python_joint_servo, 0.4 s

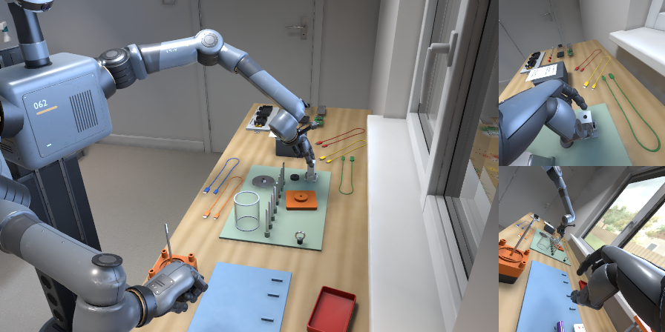R joints 64 35 -29 32 117 -86 -86, 694 -183 178, 4 49 -87, 8 86 50, 18, tips 17 23 123, 26 70 125, 6 44 75, -13 40 67. L joints 83 74 -118 66 -105 61 -31, 575 580 83, 40 15 -90, 49 -87 7, 17, tips 17 -23 124, 26 -69 125, 6 -44 75, -13 -40 67. Torso joints 677. Base. Camera 1133 -595 797, -50 71 -49, 83 56 -3
right.servo_j([1.119, 0.611, -0.508, 0.556, 2.050, -1.508, -1.502])
right.gripper.move(0.018)
right.move_thumb(0.017, 0.023, 0.123)
right.move_index(0.026, 0.070, 0.125)
right.move_middle(0.006, 0.044, 0.075)
right.move_ring(-0.013, 0.040, 0.067)
left.servo_j([1.443, 1.295, -2.063, 1.152, -1.834, 1.070, -0.536])
left.gripper.move(0.017)
left.move_thumb(0.017, -0.023, 0.124)
left.move_index(0.026, -0.069, 0.125)
left.move_middle(0.006, -0.044, 0.075)
left.move_ring(-0.013, -0.040, 0.067)
torso.move(0.677)
base.move(0.000, 0.000, 0.000)

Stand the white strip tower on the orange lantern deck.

right.servo_j([1.120, 0.611, -0.508, 0.553, 2.050, -1.509, -1.503])
right.move_middle(0.006, 0.044, 0.076)
left.servo_j([1.392, 1.225, -2.098, 1.097, -1.828, 1.011, -0.483])
left.gripper.move(0.018)
left.move_index(0.025, -0.069, 0.125)
